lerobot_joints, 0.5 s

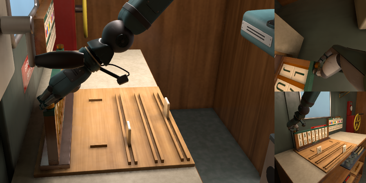R joints -101 67 69 -9 -55, -70 761 207, 40 53 -75, -79 62 2, 14, tips 15 26 125, 15 65 126, 6 43 74. Torso joints 866. Base. Camera -823 661 597, 89 -14 -43, -14 -99 3
{"j1.pos": -101.1, "j2.pos": 66.8, "j3.pos": 68.8, "j4.pos": -9.4, "j5.pos": -55.0, "grip.pos": 14, "thumb_x.pos": 15.1, "thumb_y.pos": 25.5, "thumb_z.pos": 124.6, "index_x.pos": 15.3, "index_y.pos": 64.9, "index_z.pos": 125.9, "middle_x.pos": 5.9, "middle_y.pos": 43.5, "middle_z.pos": 74.4, "t1.pos": 865.5, "forward.pos": 0.0, "left.pos": 0.0, "turn_left.pos": 0.0}

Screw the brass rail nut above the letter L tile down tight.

{"j1.pos": -99.3, "j2.pos": 71.3, "j3.pos": 51.2, "j4.pos": 18.0, "j5.pos": -19.5, "grip.pos": 0, "thumb_x.pos": 16.0, "thumb_y.pos": 42.1, "thumb_z.pos": 120.5, "index_x.pos": 17.2, "index_y.pos": 47.8, "index_z.pos": 120.8, "middle_x.pos": 5.9, "middle_y.pos": 43.5, "middle_z.pos": 71.4, "t1.pos": 865.5, "forward.pos": 0.0, "left.pos": 0.0, "turn_left.pos": 0.0}
